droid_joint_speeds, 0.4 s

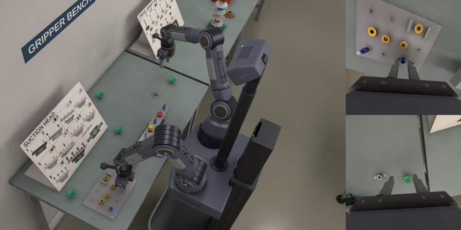R joints 3 30 -27 82 -6 62 -14, 481 -421 133, 0 -1 -100, -16 -99 1, 52. L joints 3 16 -19 128 -26 32 15, 320 312 46, 0 0 -100, 24 -97 0, 24. Torso joints 540. Base. Camera -67 1016 1571, 19 -60 -77, -90 -43 12

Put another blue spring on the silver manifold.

[0.00, 0.00, 0.00, 0.00, 0.00, 0.00, 0.00, 0.52, 0.03, 0.10, -0.02, 0.01, -0.01, -0.12, 0.01, 0.78, 0.000, 0.000, 0.000, 0.000]
